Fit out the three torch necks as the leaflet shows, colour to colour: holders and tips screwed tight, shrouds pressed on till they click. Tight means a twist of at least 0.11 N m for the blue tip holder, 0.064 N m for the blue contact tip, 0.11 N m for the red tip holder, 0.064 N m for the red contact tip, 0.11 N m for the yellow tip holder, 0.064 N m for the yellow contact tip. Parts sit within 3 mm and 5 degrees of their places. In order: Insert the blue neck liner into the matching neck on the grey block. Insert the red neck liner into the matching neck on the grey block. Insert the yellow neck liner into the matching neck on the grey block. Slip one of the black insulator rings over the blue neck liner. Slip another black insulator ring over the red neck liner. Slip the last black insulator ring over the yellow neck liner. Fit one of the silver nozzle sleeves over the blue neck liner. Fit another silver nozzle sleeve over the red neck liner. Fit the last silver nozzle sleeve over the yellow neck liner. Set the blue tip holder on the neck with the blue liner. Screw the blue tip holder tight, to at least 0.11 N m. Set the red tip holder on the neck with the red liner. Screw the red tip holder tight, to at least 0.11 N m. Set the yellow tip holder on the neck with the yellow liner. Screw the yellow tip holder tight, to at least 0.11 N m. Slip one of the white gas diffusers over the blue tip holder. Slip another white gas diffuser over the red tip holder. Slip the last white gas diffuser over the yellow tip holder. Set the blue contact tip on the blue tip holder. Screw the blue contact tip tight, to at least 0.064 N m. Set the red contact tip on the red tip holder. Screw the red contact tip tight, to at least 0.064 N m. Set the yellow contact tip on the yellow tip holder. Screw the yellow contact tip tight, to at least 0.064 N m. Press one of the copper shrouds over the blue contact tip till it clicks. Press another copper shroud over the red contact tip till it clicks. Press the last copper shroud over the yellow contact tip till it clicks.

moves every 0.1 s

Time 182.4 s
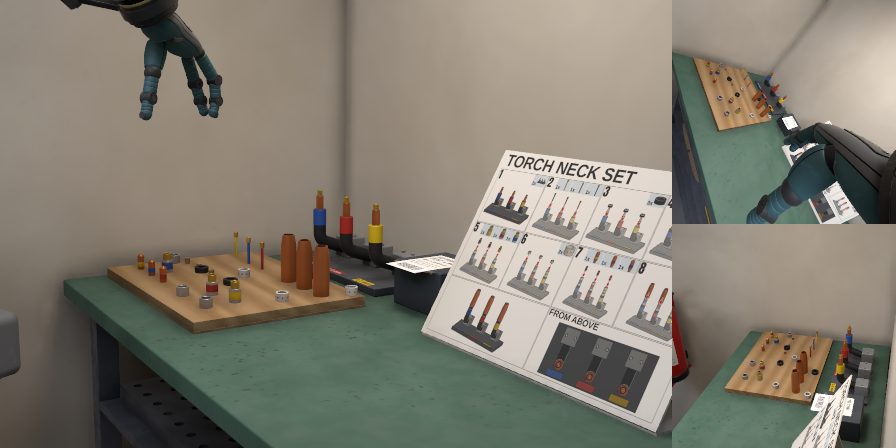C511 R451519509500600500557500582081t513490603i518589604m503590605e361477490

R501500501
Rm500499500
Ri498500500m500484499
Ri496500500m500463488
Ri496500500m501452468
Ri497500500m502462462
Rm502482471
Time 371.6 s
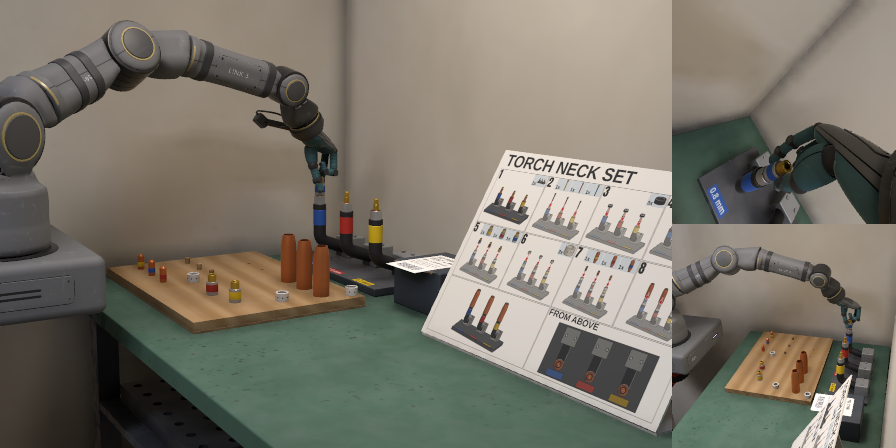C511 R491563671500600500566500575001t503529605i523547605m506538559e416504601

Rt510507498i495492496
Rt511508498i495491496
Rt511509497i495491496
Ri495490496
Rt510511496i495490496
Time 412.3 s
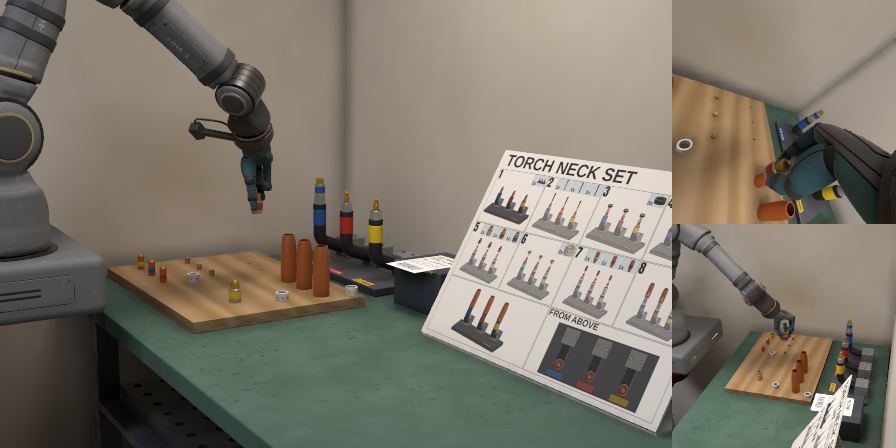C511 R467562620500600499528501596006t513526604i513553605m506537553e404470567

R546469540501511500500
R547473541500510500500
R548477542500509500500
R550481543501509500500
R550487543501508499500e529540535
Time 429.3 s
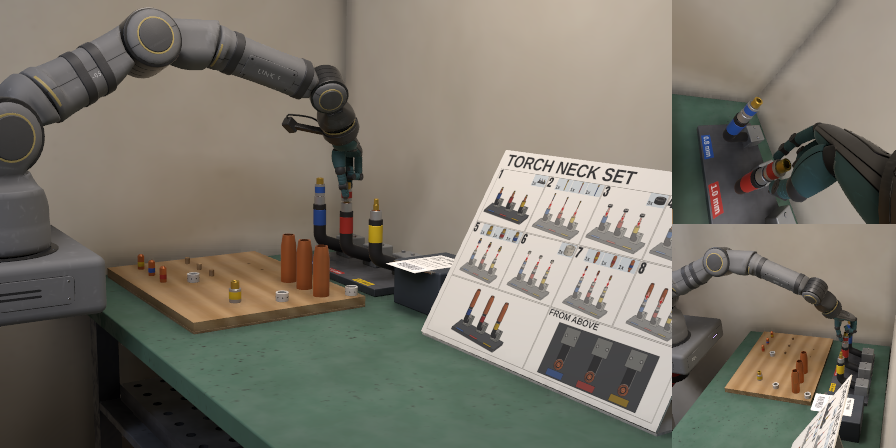C511 R503563651500600503547498588012t506522605i520556606m506537559e427499588

Rt499509500i501491499
Rt506512499i495489497
Rt510513498i494488496
Rt510507499i495491497
hold
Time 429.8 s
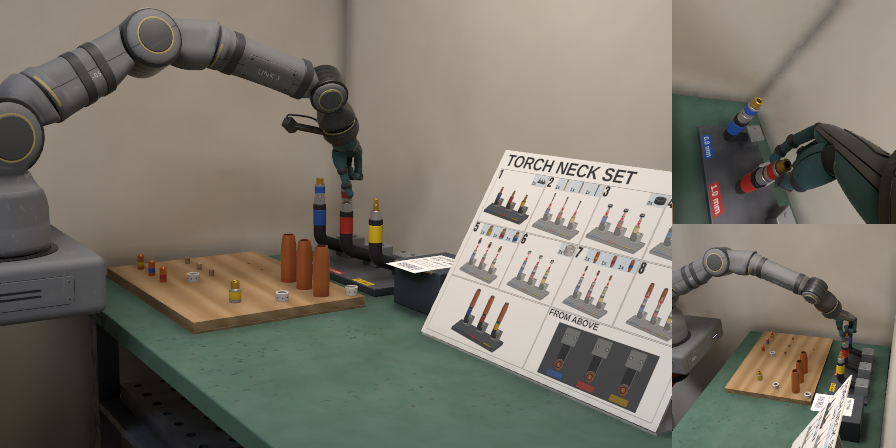C511 R503563651500600503546498589000t503531604i523548605m506537559e427499588

Rt511506498i495492496
Ri494491496
Rt510509497
Rt510510496i495490496
Rt509511496i496489496
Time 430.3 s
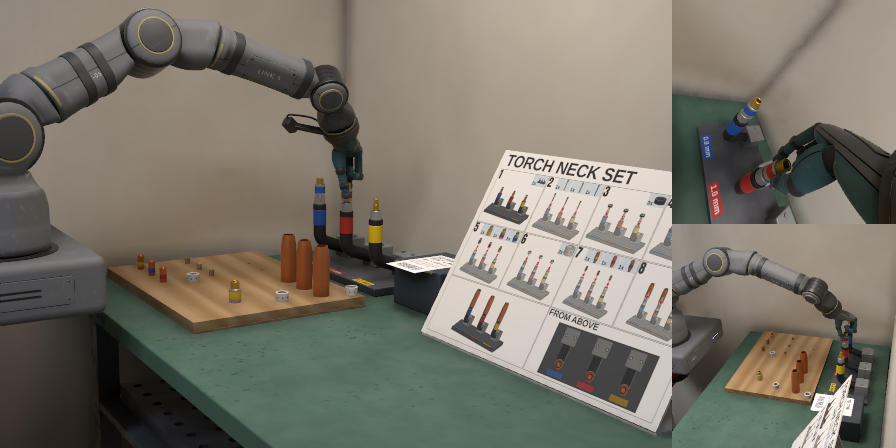C511 R503563651500600503546498589004t507527605i518551606m506537559e427499588

Rt508512496
Rt507512496
Rt502499500i498501500
Rt501496500i499504500
Rt500495500i499505500
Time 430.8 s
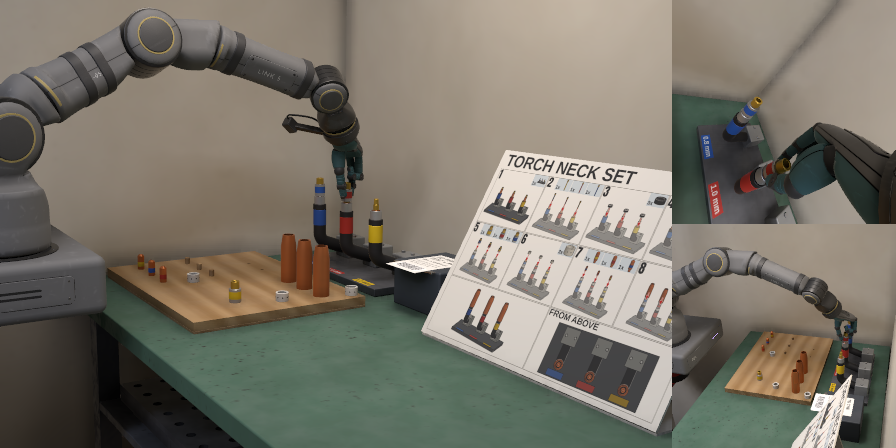C511 R503563651500600503546498589008t513525605i513554606m506537559e427499588

Rt496497499i503503499
Rt491500500i509500500
Rt487504500i512496500
Rt488506500i511494500
Rt496508499i505492499
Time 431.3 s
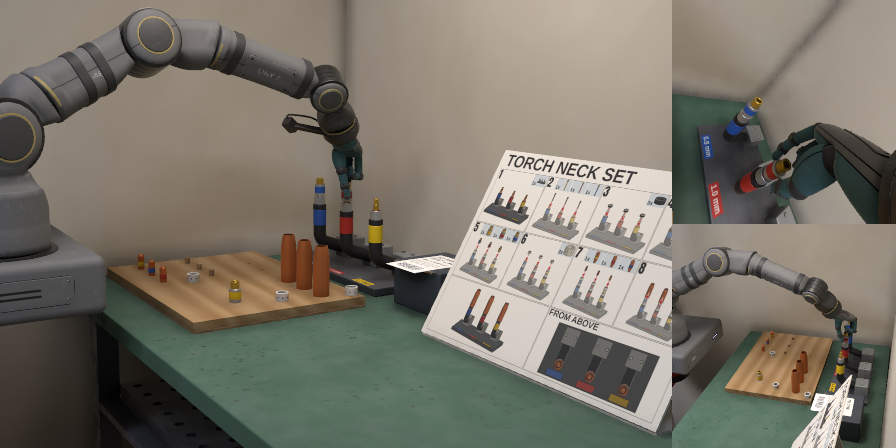C511 R503563651500600503547498588010t503523605i522555606m506537559e427499588

Rt504511499i498490498
Rt510513498i494487497
Rt511508499i494491497
hold
Ri495492497
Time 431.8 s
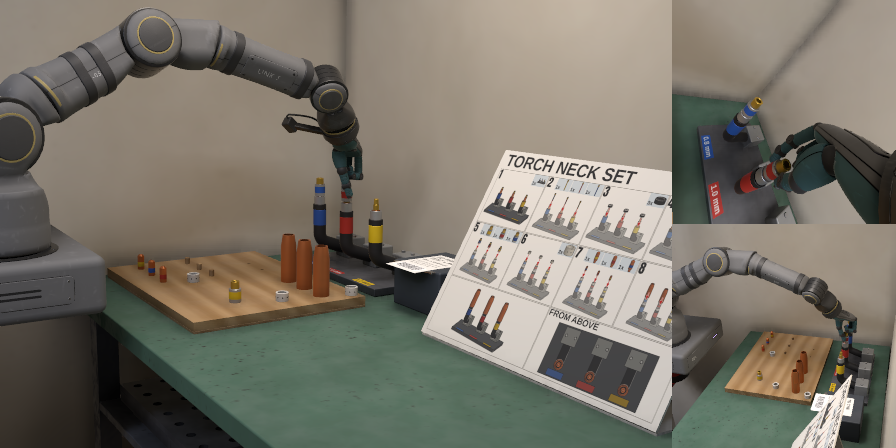C511 R503563651500600503546498589000t504530604i523549606m506537559e427499588

Rt510508498i495491496
Rt510509497i495491496
Ri495490496
Rt510511496i496489496
Ri496489496
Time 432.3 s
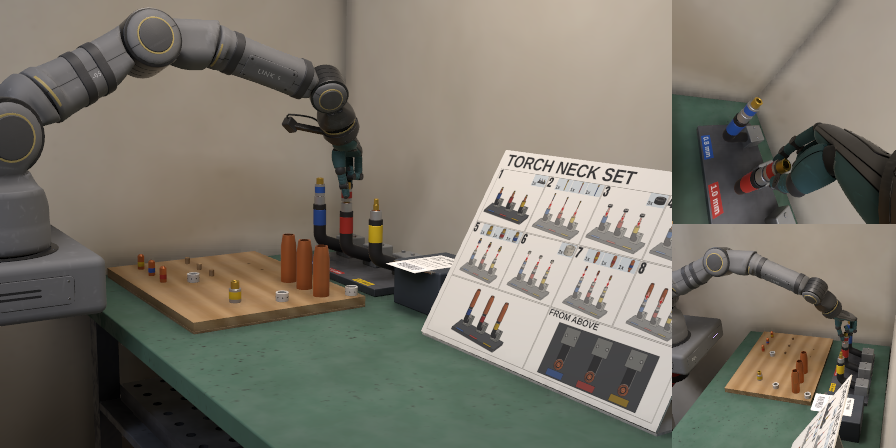C511 R503563651500600503546498589005t509527605i517552606m506537559e427499588

Rt508512496
Rt503499500i497500500
Rt502497500i499503500
Rt501495499i499505499
Rt498496499i501503499
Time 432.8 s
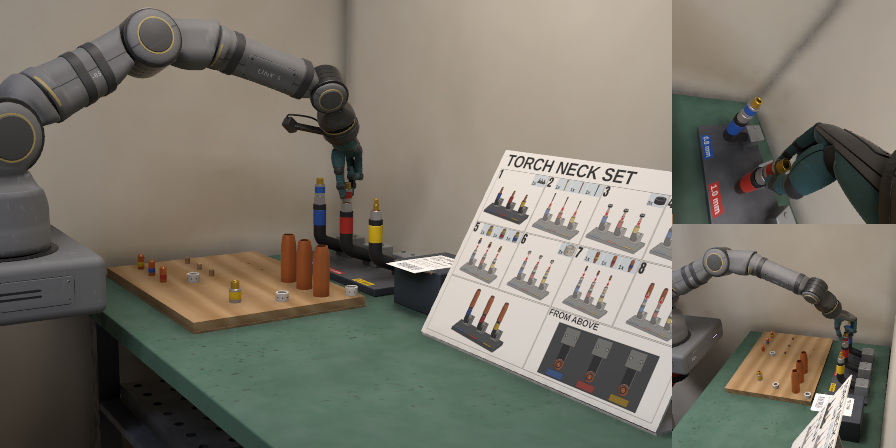C511 R503563651500600503546498589010t514524605i513555606m506537559e427499588

Rt493499500i507501500
Rt488503500i512497500
Rt487506500i512494500
Rt492507500i507493500
Rt501509499i500491499
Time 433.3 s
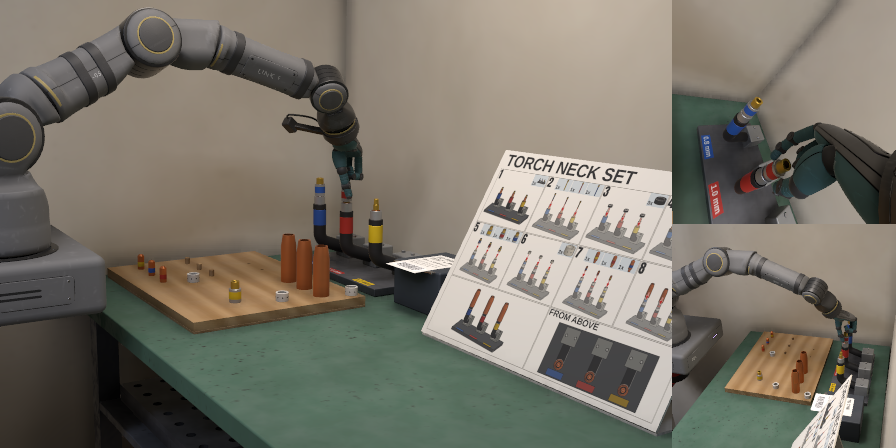C511 R503563651500600503547498588006t500526604i525552605m506537559e427499588

Rt508512498i495488497
Rt510512498i493488496
Rt510507499i495492497
Ri495492497
Rt510507498
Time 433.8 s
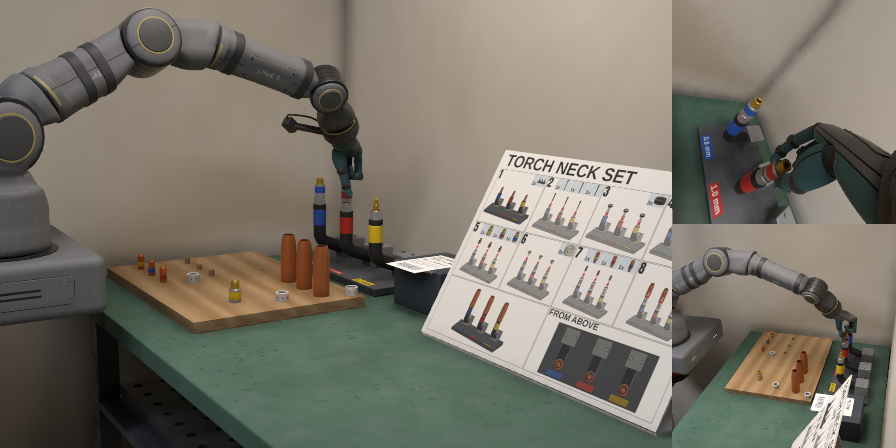C511 R503563651500600503546498589000t504530604i522549606m506537559e427499588

Rt510508497i495491496
Rt510509497i494491496
Rt510510497
Rt510511496i496489496
Ri498488496
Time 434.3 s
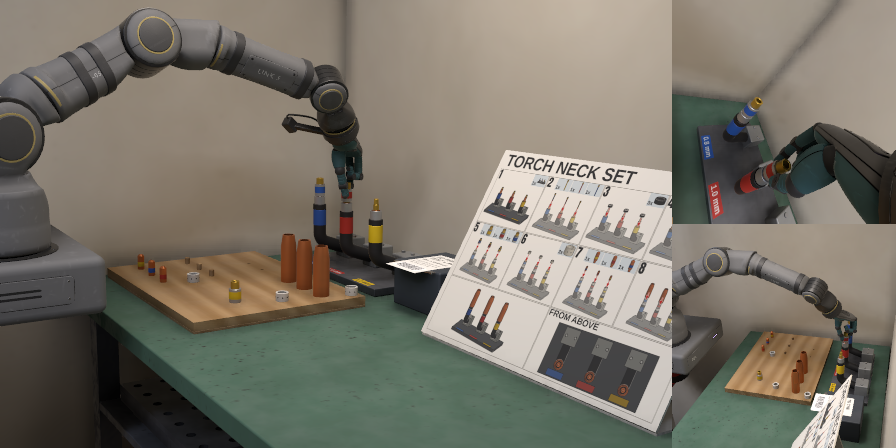C511 R503563651500600503546498589005t510527605i516552606m506537559e427499588

hold
Rt502498500i498502500
Rt501495500i499505500
Rt500495500
Rt495497500i504502500
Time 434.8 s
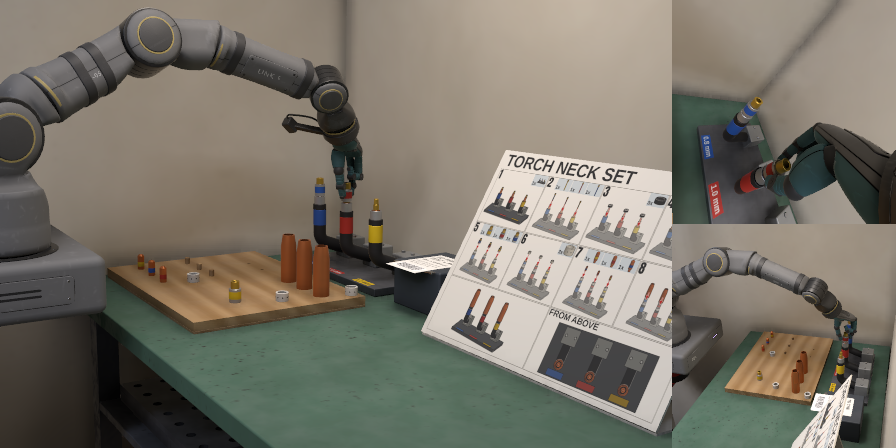C511 R503563651500600503547498588011t514523605i513556606m506537559e427499588

Rt489501500i509499500
Rt486505500i512495500
Rt490507499i510493499
Rt498509500i504492499
Rt506511499i497489498
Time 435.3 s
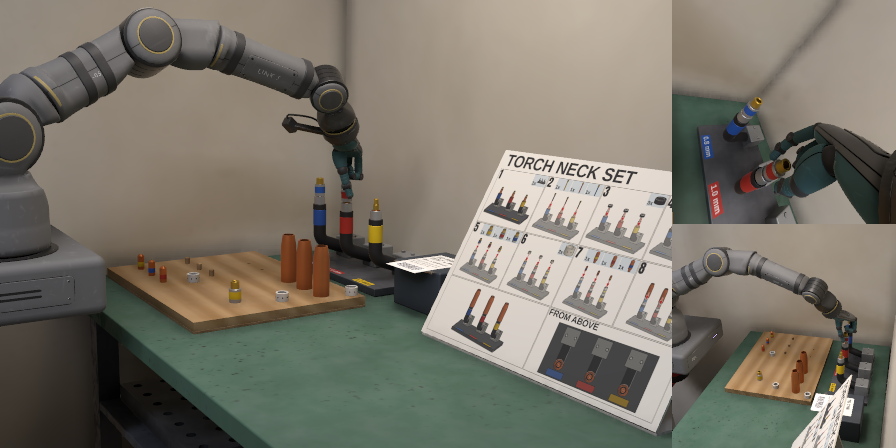C511 R503563651500600503547498588004t500528604i526551605m506537559e427499588

Rt509512498i493488496
Rt510507499i494491497
hold
R501500499t510507499i496492497
Rt510508497i495491496
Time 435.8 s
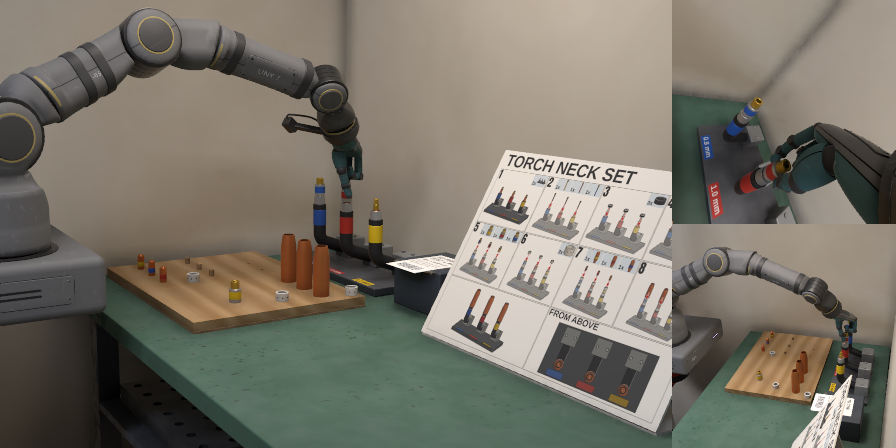C511 R503563651500600503546498589001t504529605i522549606m506537559e427499588

Rt510509497
Rt510510496i495490496
Rt509511496i496489496
Rt509512496
hold
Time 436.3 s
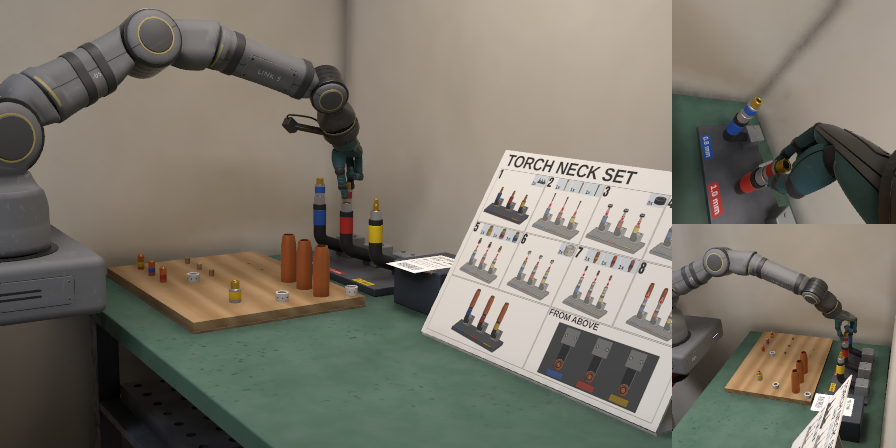C511 R503563651500600503546498589006t510526605i515552606m506537559e427499588

Rt502499500i498501500
Rt501496500i498504500
Rt501495499i499505499
Rt497497499i502503499
Rt492500500i508500500
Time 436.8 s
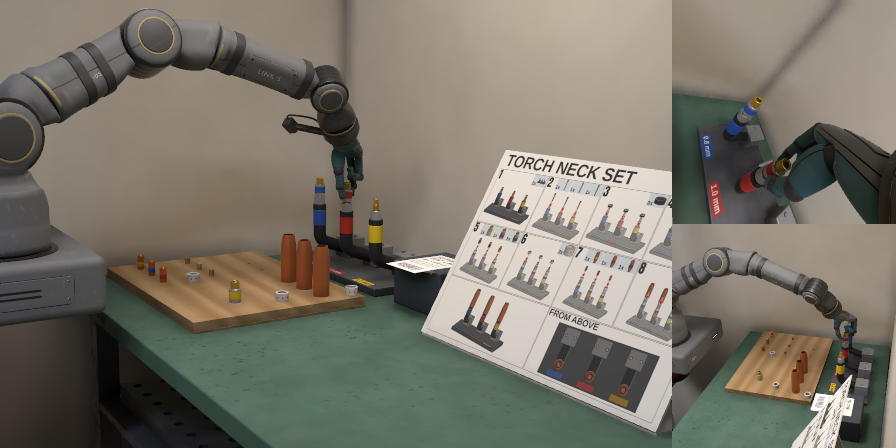C511 R503563651500600503547498588012t514522604i513556605m506537559e427499588

Rt487504500i512497500
Rt488506500i512494500
Rt494508500i506493500
Rt502510499i498490498
Rt509512499i494488497
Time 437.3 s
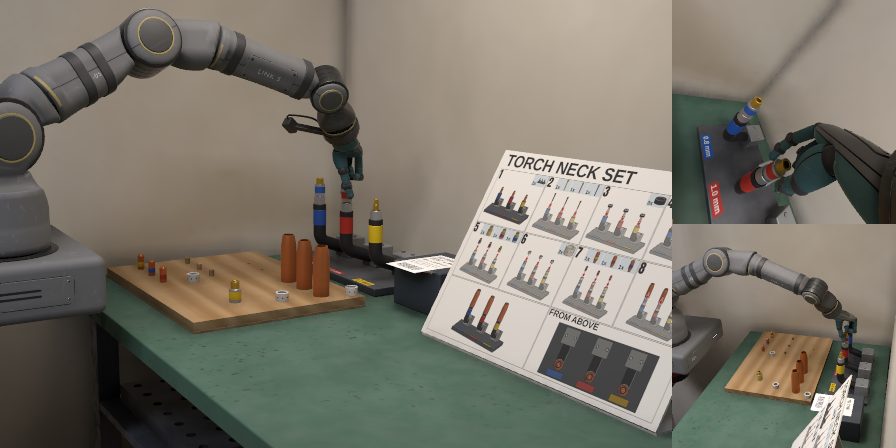C511 R503563651500600503547498588001t501529604i525549605m506537559e427499588

Rt511508499i494490497
hold
Rt510506499i495492497
Rt510507498i495491496
Rt510508497i495491496
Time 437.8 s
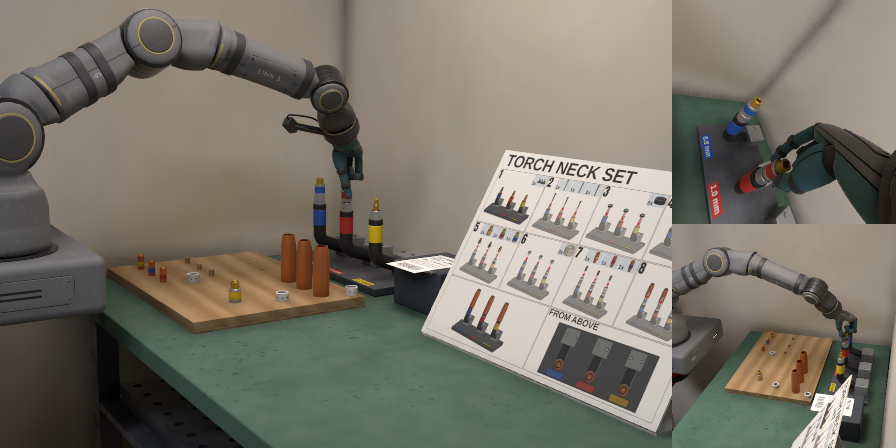C511 R503563651500600503546498589002t505529605i521550606m506537559e427499588

Ri495490495
Rt509510496i495489496
Rt509511496
Rt508512496
Rt503500500i498500500
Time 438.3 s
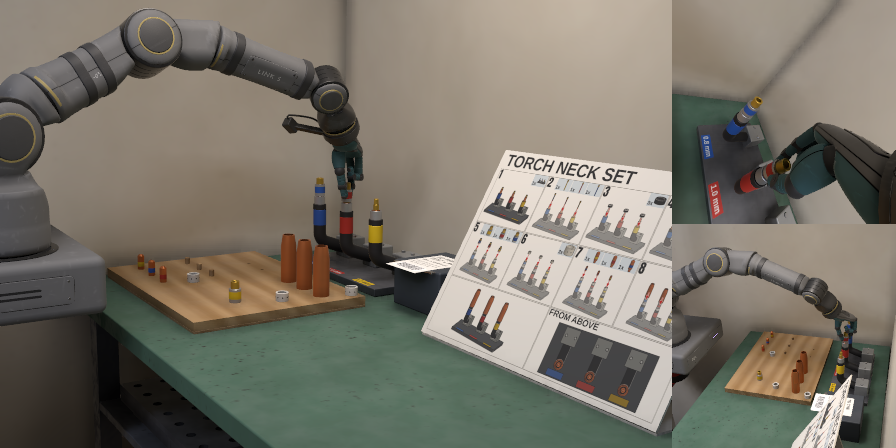C511 R503563651500600503546498589006t512526605i514553606m506537559e427499588

Rt502497500i499502500
Rt501495500i498505500
Rt499496499i500503499
Rt494498499i505502499
Rt489502500i511498500
